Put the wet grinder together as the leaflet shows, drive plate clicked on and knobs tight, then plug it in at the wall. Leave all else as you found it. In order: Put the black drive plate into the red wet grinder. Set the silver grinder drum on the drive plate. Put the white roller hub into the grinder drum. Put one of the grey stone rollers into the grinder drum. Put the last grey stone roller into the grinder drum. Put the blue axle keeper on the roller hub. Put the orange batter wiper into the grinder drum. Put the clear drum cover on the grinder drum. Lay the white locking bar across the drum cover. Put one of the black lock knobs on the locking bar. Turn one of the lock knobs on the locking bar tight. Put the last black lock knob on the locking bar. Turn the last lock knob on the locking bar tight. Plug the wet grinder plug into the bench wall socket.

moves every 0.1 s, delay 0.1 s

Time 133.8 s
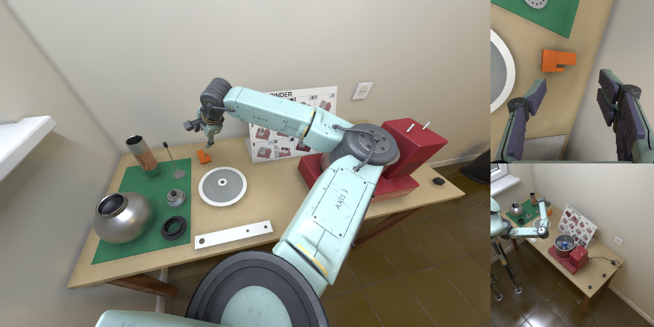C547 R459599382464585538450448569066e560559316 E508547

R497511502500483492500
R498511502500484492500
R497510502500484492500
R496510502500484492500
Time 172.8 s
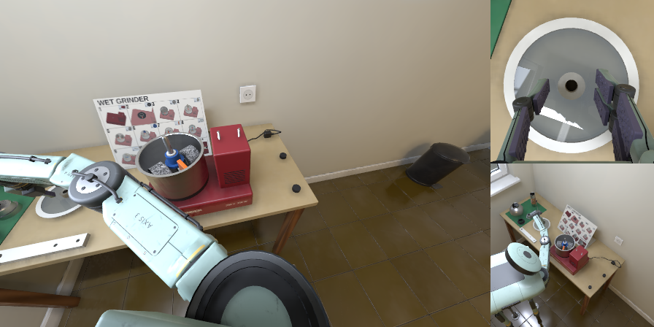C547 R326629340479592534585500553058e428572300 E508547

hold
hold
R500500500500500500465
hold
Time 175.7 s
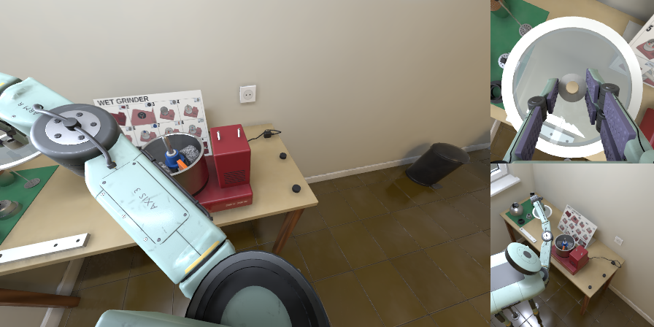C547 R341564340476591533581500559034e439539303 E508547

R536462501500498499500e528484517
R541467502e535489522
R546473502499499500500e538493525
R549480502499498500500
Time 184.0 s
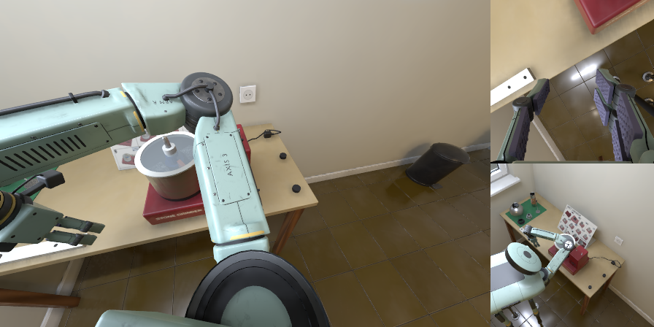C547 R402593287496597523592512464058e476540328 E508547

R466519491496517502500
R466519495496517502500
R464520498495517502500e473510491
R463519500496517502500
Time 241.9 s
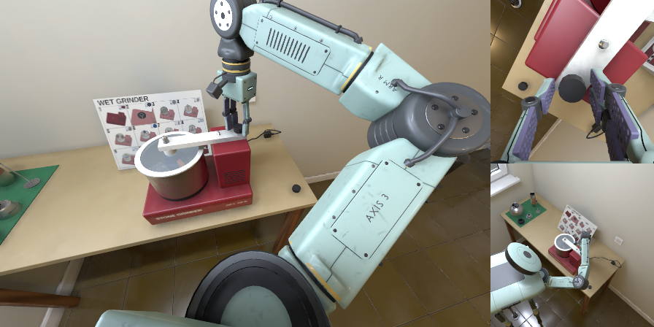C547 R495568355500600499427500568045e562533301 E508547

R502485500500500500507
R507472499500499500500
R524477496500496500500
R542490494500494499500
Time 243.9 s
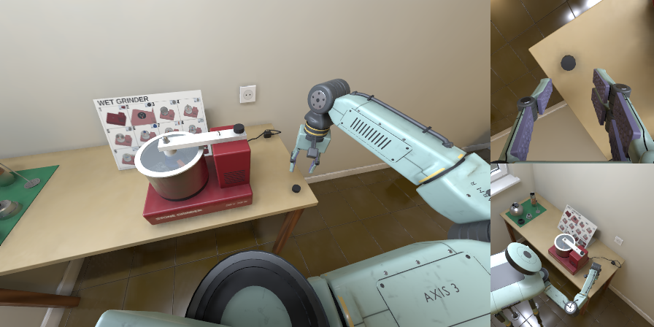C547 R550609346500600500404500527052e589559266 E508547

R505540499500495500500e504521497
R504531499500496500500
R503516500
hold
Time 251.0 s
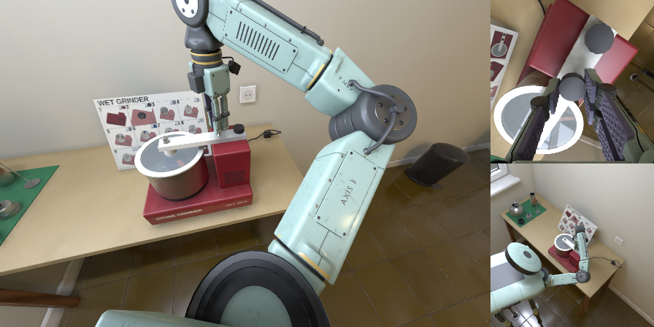C547 R480563352500600500567500426030e553538314 E508547

R500502500
R500504500500500499500
R500505500
R500505500
R500505500
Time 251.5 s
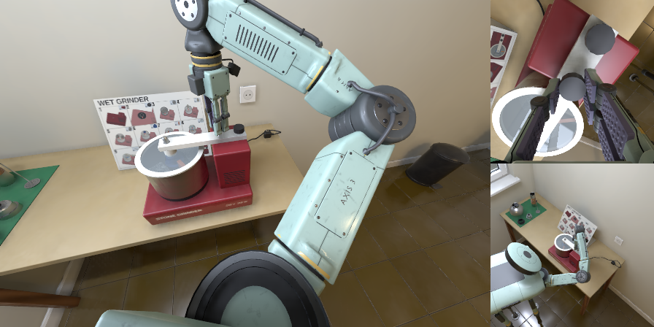C547 R480565351501600500567500426030e553539314 E508547

R500505500
R500505500
R500504500
hold
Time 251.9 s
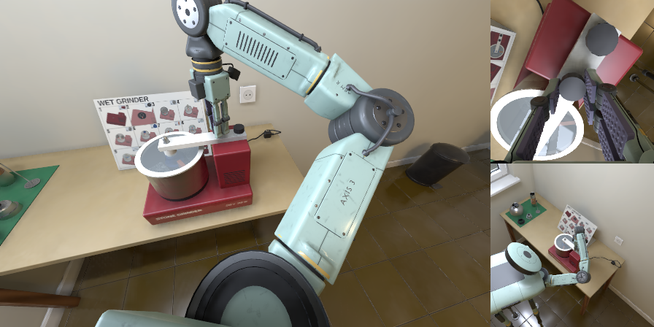C547 R480567351500600500567500426030e554541314 E508547

R500500500
hold
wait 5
R500500500500504500500
R500501500500522500500
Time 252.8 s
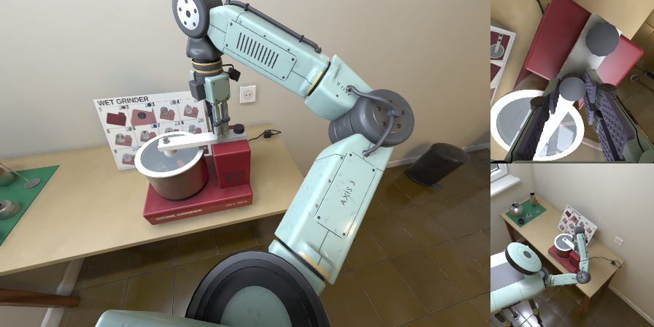C547 R480567351500600500567500425030e554540314 E508547

R500501500500540500500e501483489
R500501500500549500500
R500501500500551500500
R500501500500551500500e499489493
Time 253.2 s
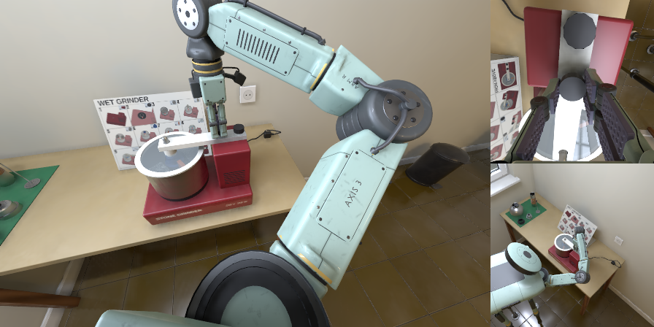C547 R480567352500600500514500401030e554533309 E508547

R500501500500551500500e500498498
R500501500500551500500e500498498
R500501500500550500500e500501501
R500501499500551500500e501500500
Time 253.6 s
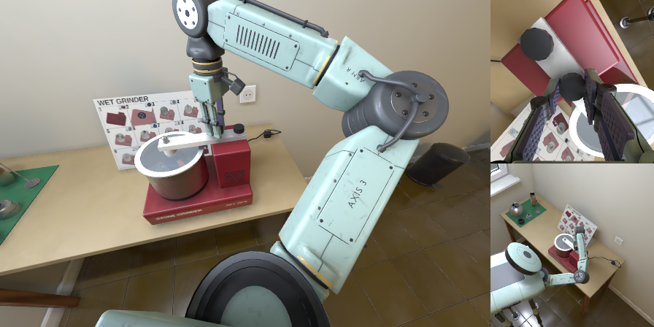C547 R480567352500600500442500419030e554532308 E508547

R500501499501552500500e500500500
R499501499501551500500e500501500
R499501499500551500500e500498499
R499501499500549500500e500500501
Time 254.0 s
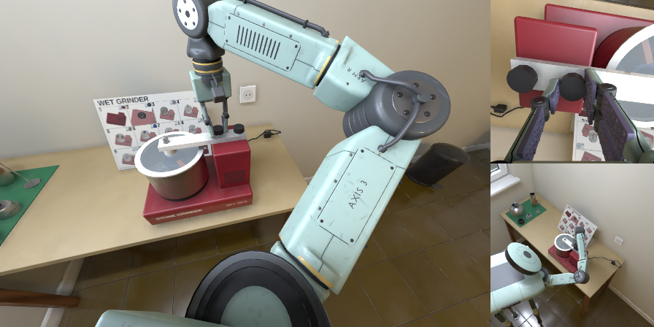C547 R480567352500600500401500483030e554531308 E508547

R499501499500550500500e500505503
R499501500500550500500e500502501
R499501500500550500500e500502501
R499501500500551500500e500499500
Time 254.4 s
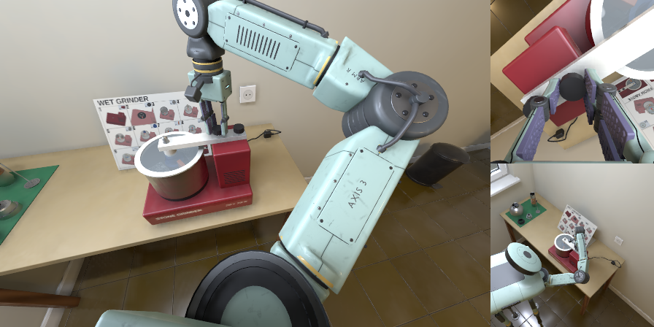C547 R480567352501600500417501556030e554532308 E508547

R498501500501551500500e500500500
R498501500501551500500
R498501500500548500500e500497498
R499501500501530500500
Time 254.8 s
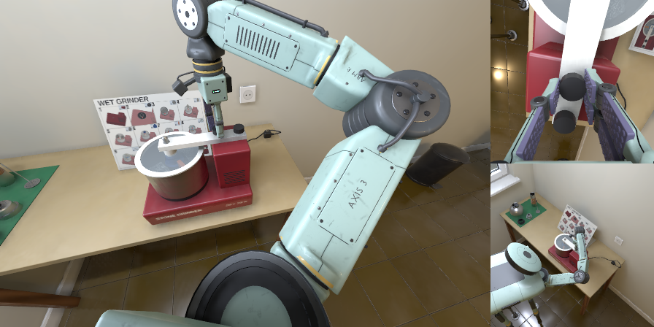C547 R480567351501600500469500595030e554531307 E508547

R499501501501510500500e501504502
hold
hold
R500500500500500500500
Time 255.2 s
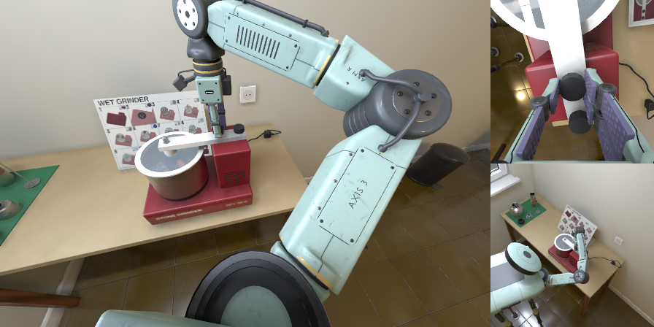C547 R480567351501600500496500600030e554531308 E508547

hold
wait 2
R500500500500500500511
hold
hold
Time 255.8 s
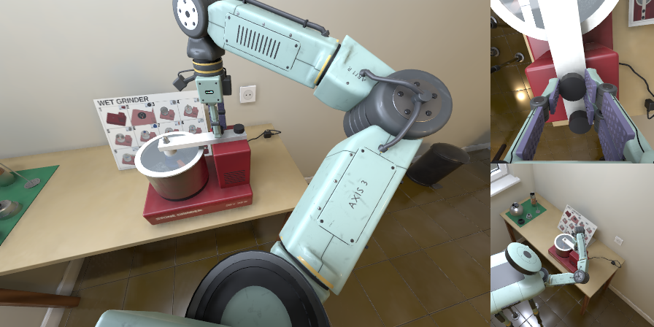C547 R480567351501600500496500600033e554531308 E508547

hold
hold
R499500501
R498501501500498500500
R498501501500481500500
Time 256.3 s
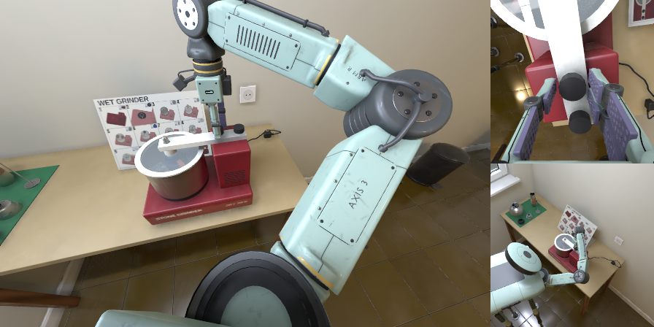C547 R480567351501600500496500600041e554531308 E508547

R499500501500459500500
R500500501500448500500e500523515
R500500500500445500500e499516510
R500500499500445500500e500508505
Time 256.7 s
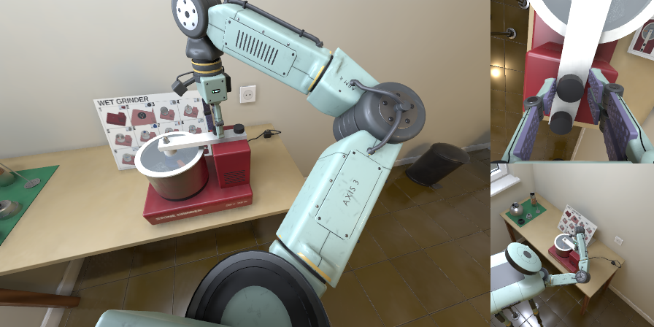C547 R480567352500600500439500579041e554539313 E508547

R500500500499446500500e500500500
R500500500499446500500e499501501
R500500500500446500500e500500500
R500500500500446500500e500499500
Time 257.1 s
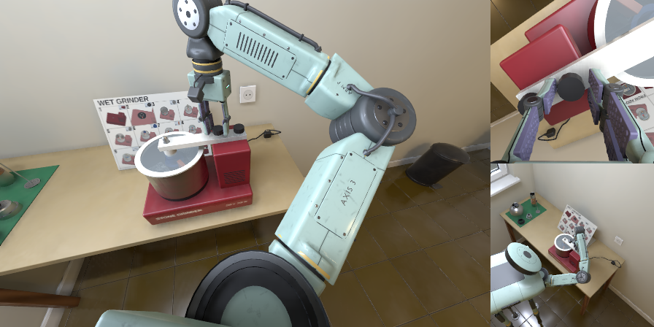C547 R480567352500600500400500509041e554540314 E508547

R500500500500445500500e499500501
R499501500500446500500e499499500
R500500500500446500500e499501501
R500500500500445500500e500500500
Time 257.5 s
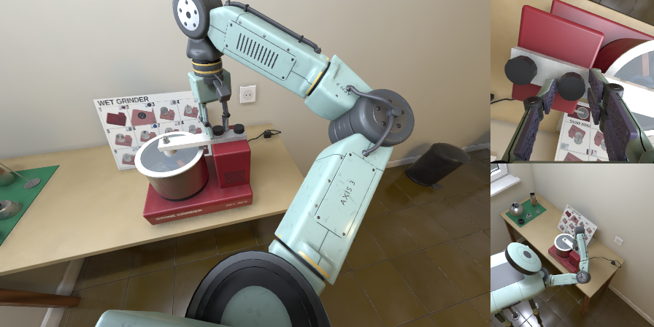C547 R479567352500600500426500433041e554540314 E508547

R500500500500446500500e500500500
R500500500500445500500e499500501
R500500500500445500500e500500500
R500500500500446500500e499501501
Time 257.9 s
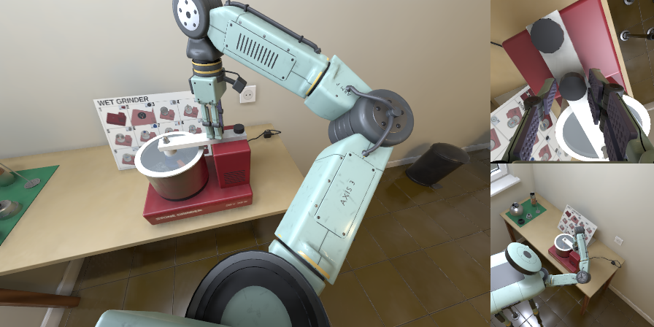C547 R480567352500600500500500400041e554541314 E508547

R500500500500446500500e499499500
R500500500500446500500e500499500
R500500500500446500500e499500501
R500500500500446500500e500499499
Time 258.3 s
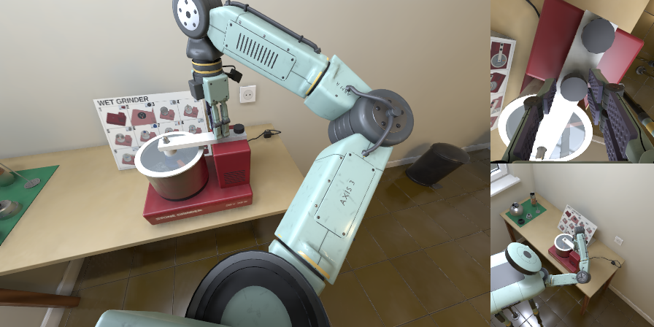C547 R480567352500600500573500431041e554541314 E508547

R500500500500444500500e499501501
R500500500500446500500e500500500
R500500500500446500500e500495497
R500500500500445500500e500500500
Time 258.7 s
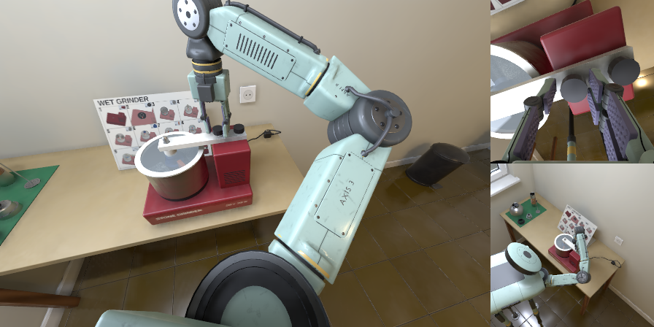C547 R479567352500600500600500507041e554540314 E508547

R500500500500447500500
R500500500500464500500e497513509
hold
R500500500500497499500
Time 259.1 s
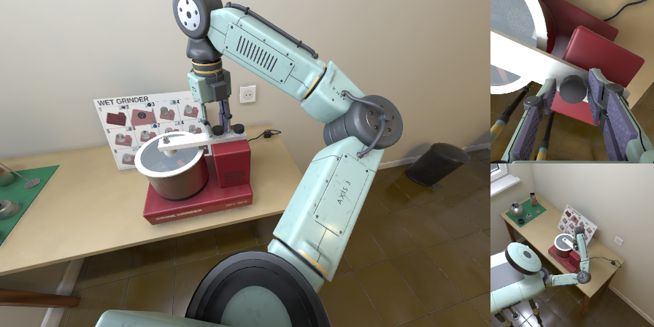C547 R480567352500600500576500565041e553544316 E508547

R500500500500500500477
hold
hold
hold
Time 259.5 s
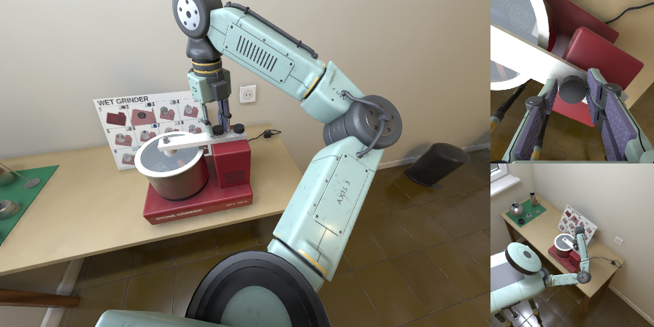C547 R480567352500600500576500565034e553544316 E508547

hold
hold
hold
hold
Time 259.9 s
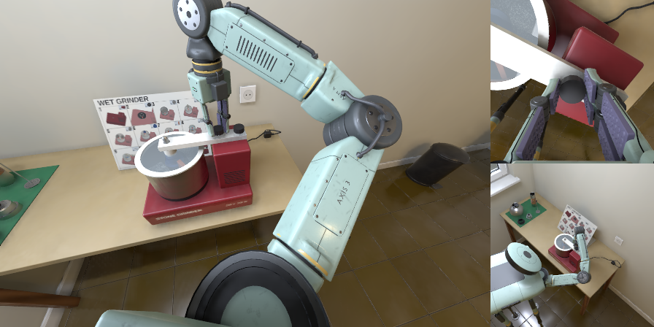C547 R480567352500600500576500565030e553544316 E508547

R500500500500501499500
R500500500500517499500
R500500500500538500500e503483489
R500500500500549500500
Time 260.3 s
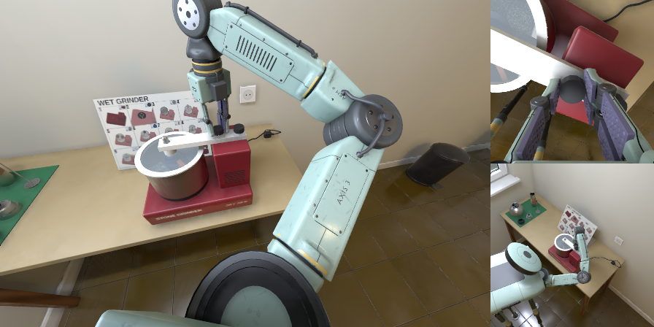C547 R480567352500600500582500557030e553543316 E508547

R500500499500551500500e502477485
R499500499500552500500
R499500499500551500500e499486491
R499500499500552500500e499491494
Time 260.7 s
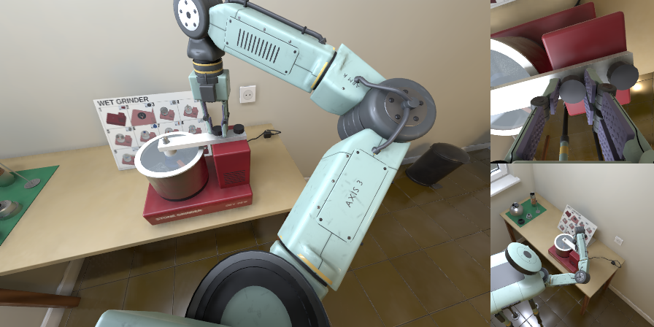C547 R480567352500600500597500476030e554533309 E508547

R498500499500551499500e499498499
R498500499500540499500
R497500499500525500500
R497500499500519500500e499500501
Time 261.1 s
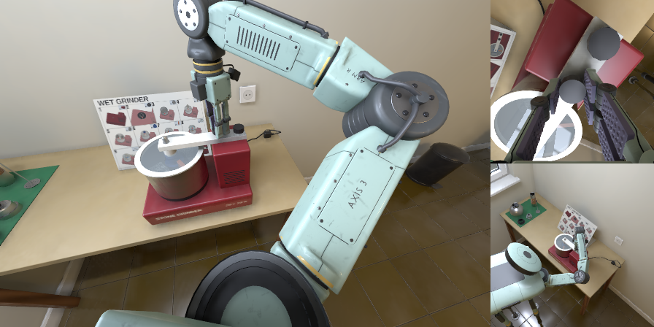C547 R480567352500600500562500422030e554531307 E508547

R497500500500517500500e499506506
R497500500500517500500
R497500500500518500500
R497500500500528500500e499500501
